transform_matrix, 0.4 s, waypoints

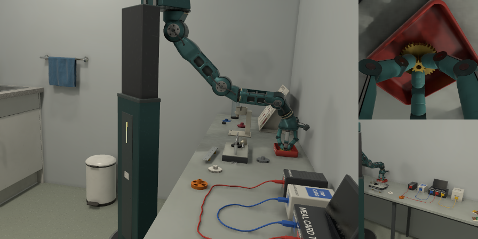R 477 -398 28, 0 0 -100, -91 42 1, 10, tips 0 -13 151, 12 7 152, -12 7 152. Base. Camera -785 -1303 453, 56 80 -21, 83 -56 4
matrix: -0.419 -0.908 -0.003 0.477 -0.908 0.419 0.005 -0.398 -0.003 0.005 -1.000 0.028; gripper: 0.010; thumb: 0.000 -0.013 0.151; index: 0.012 0.007 0.152; middle: -0.012 0.007 0.152
base: 0.000 0.000 0.000

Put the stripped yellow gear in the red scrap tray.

matrix: -0.419 -0.908 -0.002 0.477 -0.908 0.419 0.003 -0.398 -0.002 0.003 -1.000 0.026; gripper: 0.000; thumb: 0.000 -0.005 0.148; index: 0.002 -0.001 0.146; middle: -0.003 0.002 0.147
